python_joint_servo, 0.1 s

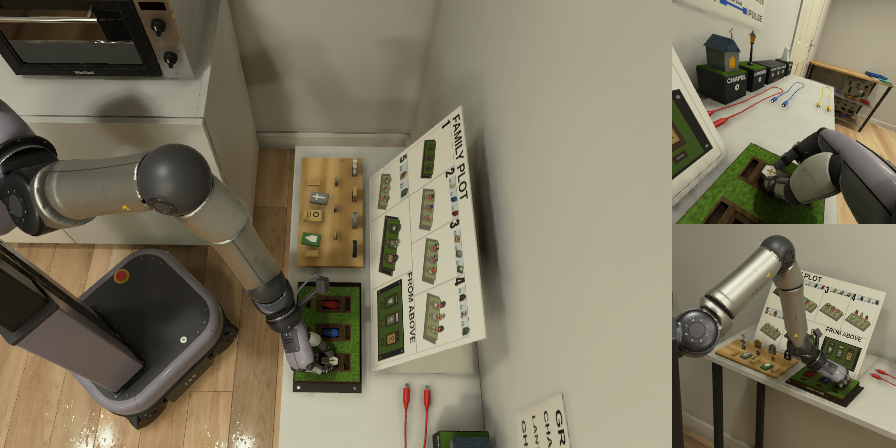R joints 145 44 -48 114 49 38 39, 221 -602 38, 36 -43 -82, -76 -65 0, 3, tips 13 28 105, 14 50 105, 6 38 53, -8 36 47. Torso joints 762. Base. Camera 65 -764 1065, 32 30 -90, 68 -74 0
arm.servo_j([2.527, 0.768, -0.839, 1.987, 0.853, 0.671, 0.679])
arm.gripper.move(0.003)
arm.move_thumb(0.013, 0.028, 0.105)
arm.move_index(0.014, 0.050, 0.105)
arm.move_middle(0.006, 0.038, 0.053)
arm.move_ring(-0.008, 0.036, 0.047)
torso.move(0.762)
base.move(0.000, 0.000, 0.000)

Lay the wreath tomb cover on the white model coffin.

arm.servo_j([2.549, 0.812, -0.850, 1.994, 0.729, 0.713, 0.741])
arm.gripper.move(0.000)
arm.move_thumb(0.015, 0.039, 0.101)
arm.move_index(0.015, 0.040, 0.101)
arm.move_middle(0.006, 0.037, 0.053)
arm.move_ring(-0.008, 0.037, 0.047)
